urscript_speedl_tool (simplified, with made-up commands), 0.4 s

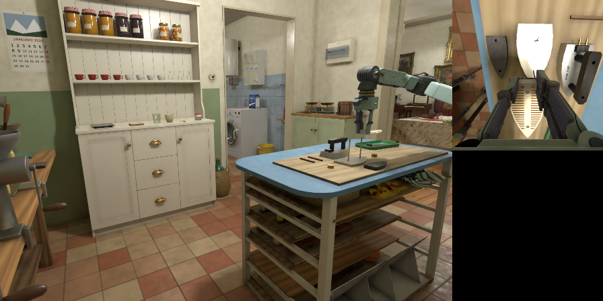R 629 181 1187, 1 100 0, -52 0 85, 29. Base. Camera 1129, -1 22 98, 100 3 0

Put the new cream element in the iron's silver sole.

speedl(in_tool([0.196, 0.039, 0.012, 0.00, 0.00, 0.00]), a=5)
rq_move(212)
set_base([0.000, 0.000, 0.000])
